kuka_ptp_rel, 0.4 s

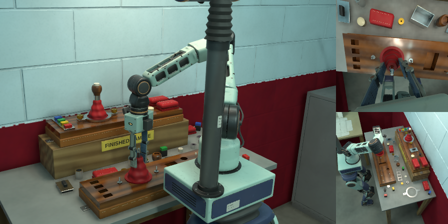R joints 47 57 89 138 -67 66 65, 320 124 136, 0 0 -100, 35 -94 0, 45. Torso joints 398. Base. Camera -784 778 751, 77 -55 -32, -57 -82 3

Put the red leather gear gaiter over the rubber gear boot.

GRIP(55.4)
